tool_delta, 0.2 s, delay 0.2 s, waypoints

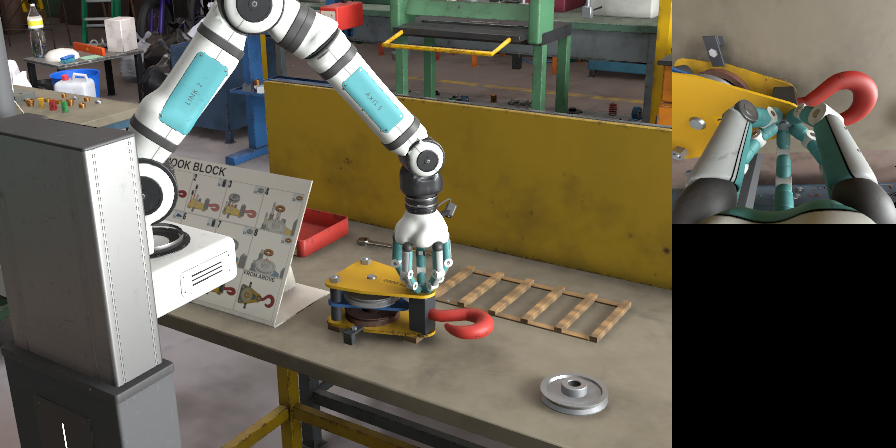R 132 720 1567, 0 100 0, -5 0 -100, 15, tips 0 -17 145, 15 -3 145, 8 12 145, -9 11 145, -14 -6 145. Base. Camera 833, -1 35 94, 100 4 0

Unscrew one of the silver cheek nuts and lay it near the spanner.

R500500500500500403486t500509495i484503491m493488492r509489492l515506491 B500501500
